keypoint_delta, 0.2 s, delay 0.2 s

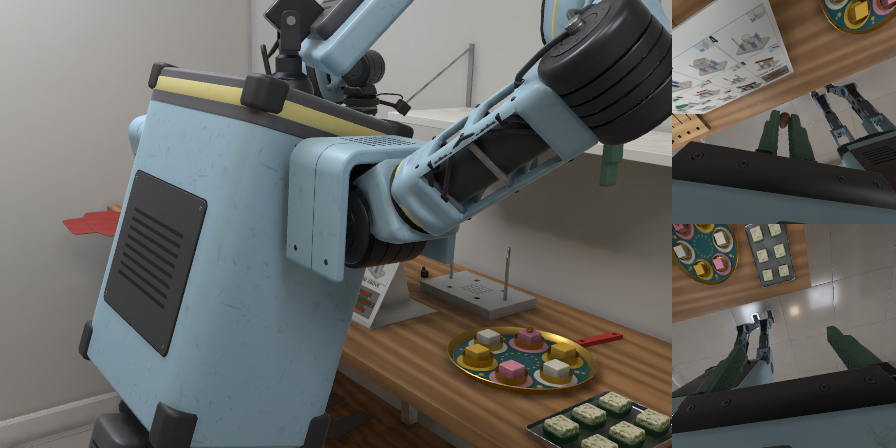R 295 162 911, 0 100 0, 57 0 -82, 110. L 52 275 1447, 0 100 1, -5 1 -100, 14. Base. Camera 603, 0 25 97, 100 -2 0

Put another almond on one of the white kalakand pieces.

R500500502499500499499499499 L500500502500501503499501494 B494479503
